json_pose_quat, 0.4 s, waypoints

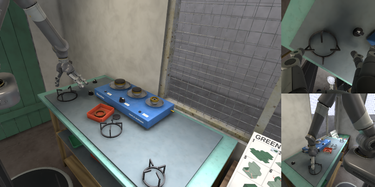R 453 209 970, 3 0 -100, 72 -70 2, 152, tips 0 -89 176, 30 125 157, 0 87 178, -30 124 157. Base. Camera 193 -949 1515, 55 68 -48, 79 -61 5
{"arm": {"position": [0.453, 0.209, 0.970], "rotation": [0.005, 0.921, 0.390, 0.013], "gripper": 0.152, "thumb": [0.000, -0.089, 0.176], "index": [0.030, 0.125, 0.157], "middle": [0.000, 0.087, 0.178], "ring": [-0.030, 0.124, 0.157]}, "base": [0.000, 0.000, 0.000]}

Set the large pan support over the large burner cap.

{"arm": {"position": [0.433, 0.219, 0.958], "rotation": [0.005, 0.910, 0.414, 0.002], "thumb": [0.000, -0.090, 0.176], "index": [0.030, 0.124, 0.156]}}
